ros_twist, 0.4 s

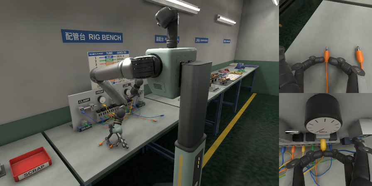R 583 -151 154, 57 -11 -81, 1 -99 14, 0, tips 0 -15 129, 23 78 145, 0 1 129, -23 86 141. L 277 321 6, -31 60 -74, 93 34 -12, 7, tips 0 16 129, 23 -103 129, 0 -9 131, -23 -103 129. Base. Camera -458 796 637, 67 -68 -29, -72 -70 -2

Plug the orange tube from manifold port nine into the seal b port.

right_twist: {linear: {x: -0.005, y: 0.000, z: 0.000}, angular: {x: 0.00, y: 0.00, z: 0.00}}
right_gripper: {position: 0.000}
right_thumb: {thumb_x: 0.000, thumb_y: 0.000, thumb_z: 0.000}
right_index: {index_x: 0.000, index_y: 0.003, index_z: -0.001}
right_middle: {middle_x: 0.000, middle_y: 0.003, middle_z: 0.003}
right_ring: {ring_x: 0.000, ring_y: 0.000, ring_z: 0.000}
left_twist: {linear: {x: 0.002, y: 0.002, z: -0.002}, angular: {x: 0.00, y: 0.00, z: 0.00}}
left_gripper: {position: 0.000}
left_thumb: {thumb_x: 0.000, thumb_y: 0.000, thumb_z: 0.000}
left_index: {index_x: 0.000, index_y: 0.000, index_z: 0.000}
left_middle: {middle_x: 0.000, middle_y: 0.000, middle_z: 0.000}
left_ring: {ring_x: 0.000, ring_y: 0.000, ring_z: 0.000}
cmd_vel: {linear: {x: 0.000, y: 0.000}, angular: {z: 0.000}}
